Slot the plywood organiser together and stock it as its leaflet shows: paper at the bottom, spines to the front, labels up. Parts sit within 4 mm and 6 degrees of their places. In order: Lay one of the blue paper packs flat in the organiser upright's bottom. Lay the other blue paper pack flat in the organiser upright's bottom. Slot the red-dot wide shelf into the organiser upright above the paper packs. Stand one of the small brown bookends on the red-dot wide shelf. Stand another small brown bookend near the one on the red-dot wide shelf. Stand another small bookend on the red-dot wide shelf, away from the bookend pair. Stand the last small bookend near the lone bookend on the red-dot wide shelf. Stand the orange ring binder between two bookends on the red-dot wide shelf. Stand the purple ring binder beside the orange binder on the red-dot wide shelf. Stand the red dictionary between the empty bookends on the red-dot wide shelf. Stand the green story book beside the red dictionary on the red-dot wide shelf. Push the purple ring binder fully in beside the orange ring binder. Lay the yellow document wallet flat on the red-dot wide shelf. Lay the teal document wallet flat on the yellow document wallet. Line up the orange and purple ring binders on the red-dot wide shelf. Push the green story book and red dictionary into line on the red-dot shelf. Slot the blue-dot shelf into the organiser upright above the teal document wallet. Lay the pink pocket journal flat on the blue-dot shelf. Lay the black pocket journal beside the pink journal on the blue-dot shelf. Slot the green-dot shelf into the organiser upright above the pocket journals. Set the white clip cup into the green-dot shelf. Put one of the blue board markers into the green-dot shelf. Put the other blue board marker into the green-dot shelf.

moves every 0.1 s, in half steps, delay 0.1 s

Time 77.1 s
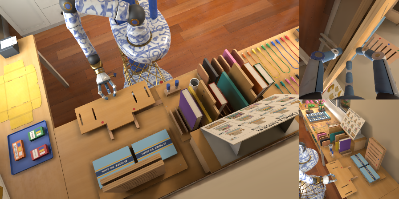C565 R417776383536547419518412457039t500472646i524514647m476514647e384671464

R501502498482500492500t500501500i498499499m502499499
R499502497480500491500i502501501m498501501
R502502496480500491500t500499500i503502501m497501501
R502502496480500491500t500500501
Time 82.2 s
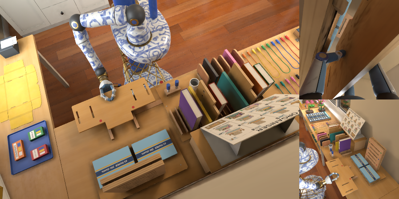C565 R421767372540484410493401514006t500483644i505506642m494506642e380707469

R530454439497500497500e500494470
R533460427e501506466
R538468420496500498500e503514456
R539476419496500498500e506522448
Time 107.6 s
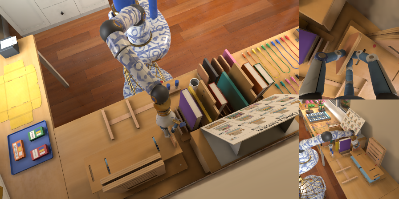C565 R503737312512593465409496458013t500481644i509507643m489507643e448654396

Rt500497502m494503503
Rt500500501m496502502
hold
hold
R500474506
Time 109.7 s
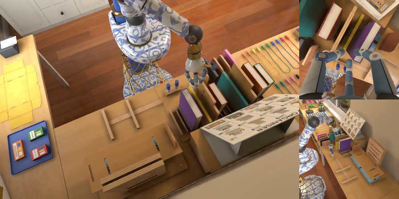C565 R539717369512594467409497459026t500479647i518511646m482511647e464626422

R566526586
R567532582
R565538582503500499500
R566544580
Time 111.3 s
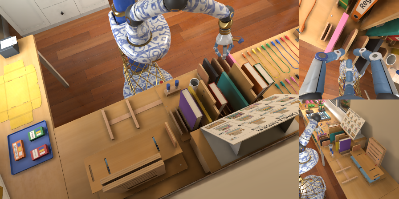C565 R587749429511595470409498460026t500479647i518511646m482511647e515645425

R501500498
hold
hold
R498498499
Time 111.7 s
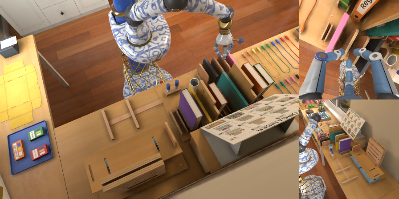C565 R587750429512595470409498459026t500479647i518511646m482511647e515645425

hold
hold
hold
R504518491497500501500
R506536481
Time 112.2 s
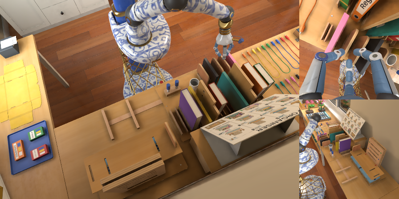C565 R587749429512595470409498459026t500479647i518511646m482511647e515645425

R506540481
R504536486498500499500
R500532494
R499528497
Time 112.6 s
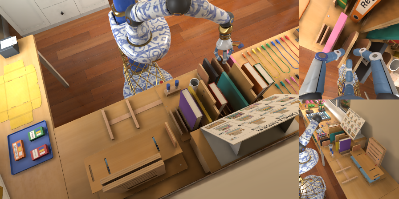C565 R588757425511594469409497459026t500479647i518511646m482511647e518649424

R498516499
hold
hold
R500500500t500503500i498499500m502498500
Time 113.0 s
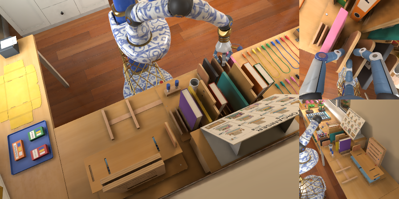C565 R588761425511594468409497459026t500479647i518511646m482511647e520651424

Rt500503499i498498499m503498499
Rt500510496i488493495m512493494
Rt500502500i498499500m502499500
Rt500506498i493496497m508496497
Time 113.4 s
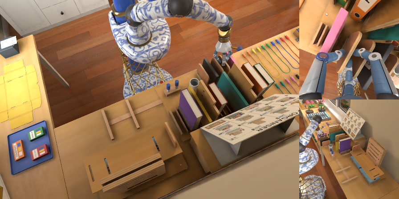C565 R588761425511594468409497459017t500483645i514508645m486508645e520651424

Rt500512495i488492493m512492493
Rt500517490i481488486m519488486
Rt500518489i482488486m517488486
Rt500521488i484487488m517487487
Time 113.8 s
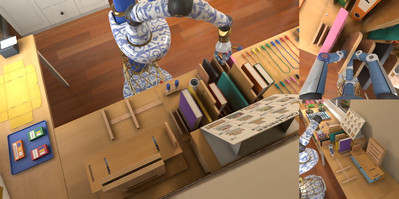C565 R588761425511594468409497459005t500486645i506506642m494506642e520651424

Ri485487489m516487488
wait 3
Rt500521488i486486488m516486487
hold
hold
R500478500
R500458500i487485488m515485487
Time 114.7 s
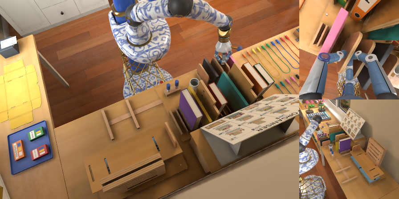C565 R588761425511594468409497459003t500486645i506506642m494505642e520651424

R500444500
R502438501
R502428501t500522486m514485487
R501420503
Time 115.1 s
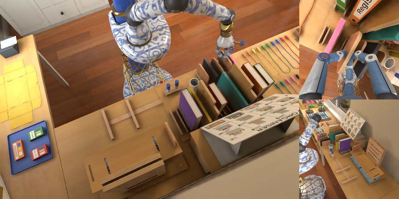C565 R588749425511594468409497459003t500486645i506505642m495505642e516646425

R502418501
R502424501i488485489m513485488
R500440500
R502458501
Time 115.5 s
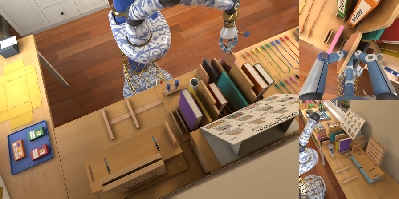C565 R588734425511594468409497459003t500486645i506505642m495505642e510639427

R501478498
R500492500
Rm512485488
hold
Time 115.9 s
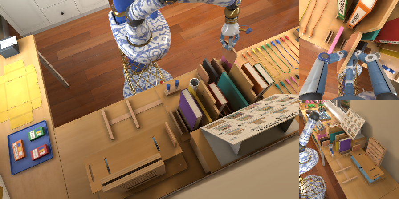C565 R589728425511594468409497460003t500486645i506505642m494505642e508637428

hold
R478486491i489485490m511484489
R454470481
R434454466
R431446454
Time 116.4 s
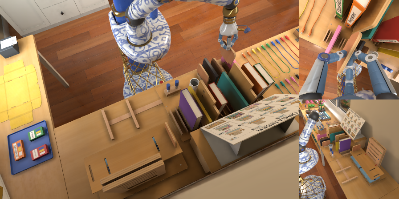C565 R586727424511594468409497459003t500486645i506505642m494504642e503634428

R435442438499500502500
R442440426t500523486i491485490m510484489
R450444418
R457446412
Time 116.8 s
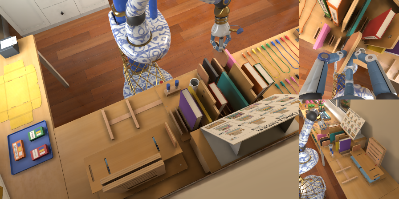C565 R571714411512594468409498459003t500485645i506505642m494504642e487626430

R460450409497500501500
R461454408
R457458406
R453460404t500523485i492485491m509484490
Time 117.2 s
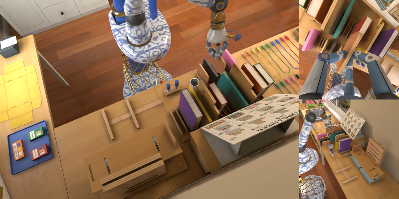C565 R562703392511594468409497459003t500485645i506505642m494504642e477624429

R447466408
R441470412
R436476415497502501500
R431480417
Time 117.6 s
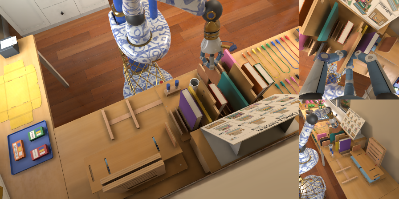C565 R551696373511594468409497459003t500485645i506504642m494504642e470624426

R425486421t500524485i493485492m508484491
R421488424
R419494425
R419498425
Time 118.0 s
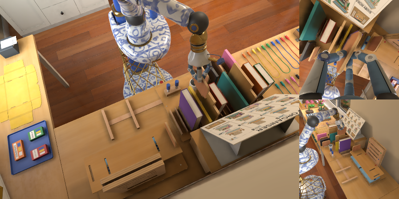C565 R535693356511594468408497460003t500485645i506504642m494504643e462626423

R418502427
R418506427i494484492m507483491
R418514427497500501500
R418520427
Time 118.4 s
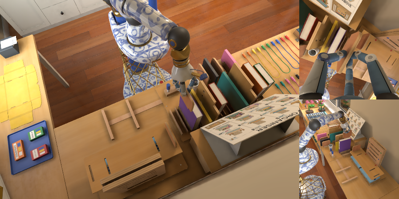C565 R518693340511594468409497460003t500485645i506504642m494504643e454629419

R422524428
R424530427
R429540427
R432550428t500525484i495484492
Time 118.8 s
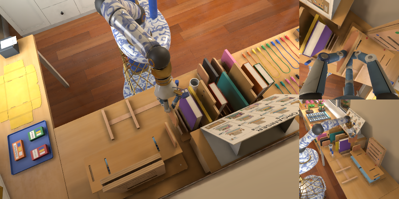C565 R501698325511594468409497459003t500485645i506504642m494504643e447636412

R439560433498502499500
R446568436
R459576444
R468578452497500501500
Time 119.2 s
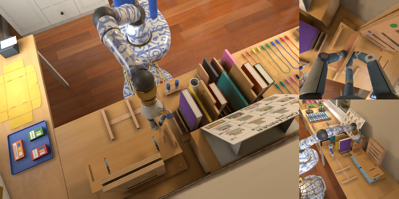C565 R488711311511594468408497460003t500485645i506504642m494504643e443647403

R480566465
R488548478
R496526490
hold
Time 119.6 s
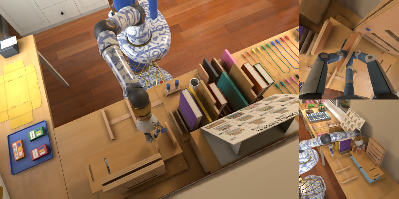C565 R483725303511594467408497460003t500485645i506504642m494504643e441656397

hold
hold
hold
hold
R501502503
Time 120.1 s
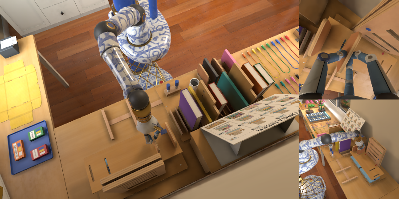C565 R483726302511594467408496460003t500485645i506504642m494504643e441656397

R501506503
R500510504t500525483i496484493m506484492
R502510505
R502510505
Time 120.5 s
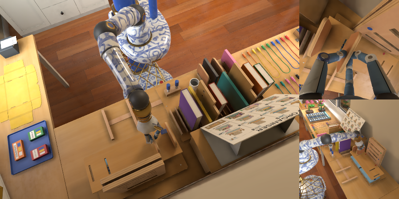C565 R483728303511594467408496460003t500485645i506504643m494504643e441656397

R500508504
R500508504500498500500
R502508505
R502510505
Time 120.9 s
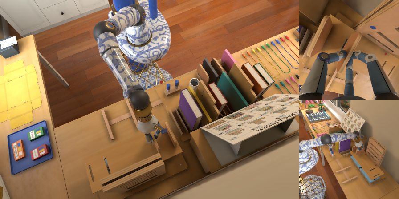C565 R484730304511594467409496459003t500485645i506504643m494504643e440656397

R500510504
R499510502
R500510500
R500510500
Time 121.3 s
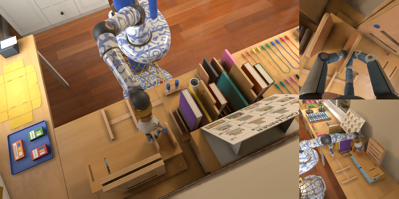C565 R484732305511594467409496459003t500485645i506504643m494504643e440657397

R499510502
R499510502
R500510500
R498514499
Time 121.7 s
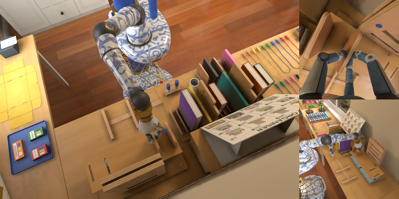C565 R484734305511593466409496459004t500485645i507504643m494504642e440657397

R497518501502500501500
R500496500500500500500
hold
hold
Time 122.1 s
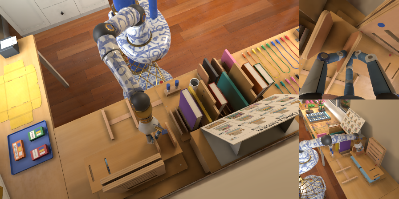C565 R484735305511594467409497459004t500485645i506504643m494504643e440658396

hold
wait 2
R499498502
R499502502502500501500
R499506502
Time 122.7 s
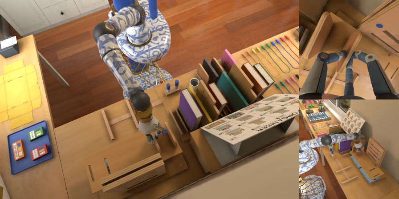C565 R484734305511594467409497459004t500485645i507504643m494504643e440657396

R499510502
R499512502
R500512500
R500512500
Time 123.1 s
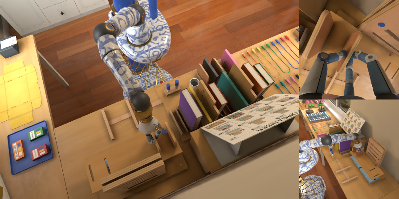C565 R484735305511594467409497459004t500485645i507504643m494504643e440658396

R500512500
R500514500
R500514500
R499514502
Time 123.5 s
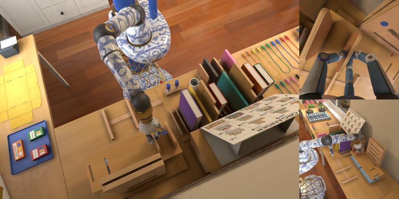C565 R484737305511594467409497459004t500485645i507504643m494504643e440659396

hold
R500500500500500500500
hold
hold
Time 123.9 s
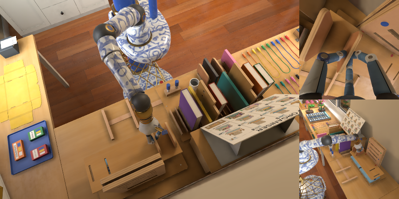C565 R484737305511594467409497459004t500485645i507504643m494504643e440659396

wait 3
Rt500524485i494486493m507486493
R499502502t500512493i497494497m504494497
R499502502502500501500t500499500i500499500m500499500
Ri501500500m499500500
Rt500499500i501501500m498501500
Rt500499500i502501500m498501500
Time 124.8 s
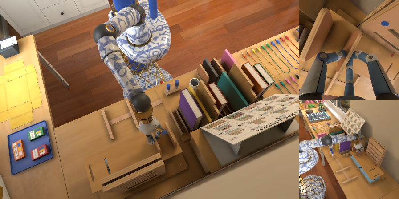C565 R484737305511594467409497459007t500483645i508505643m494505643e440659396

Rt500498500i503501500m497501500
Rt500497500i504501500m496501500
Ri502501500m497501500
Rt500499500i504502501m496502501
Ri505503502m494503502
